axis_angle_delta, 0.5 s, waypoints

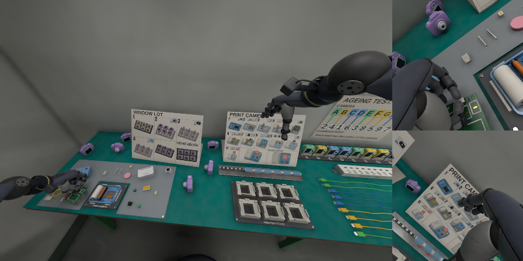R 451 -307 387, 0 0 -100, 100 0 0, 96, tips 15 -12 123, 21 106 124, 4 106 125, -13 107 122, -28 104 102. L 498 508 41, -2 -8 -100, -97 24 0, 0, tips 17 -36 107, 19 -54 108, 6 -44 64, -10 -41 57, -22 -41 52. Base. Camera 134 -9 657, 76 -8 -65, -11 -99 0

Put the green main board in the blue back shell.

right position: 0.0 0.0 0.0
left position: 0.0 -0.2 1.7; rotation: -0.76 0.56 -0.33 0.1; thumb: 0.1 -0.6 -0.3; index: 0.1 0.5 -0.3; middle: 0.0 -0.1 -0.1; ring: 0.0 -0.2 -0.1; little: 0.0 -0.1 -0.1
base: 0.0 0.0 0.0
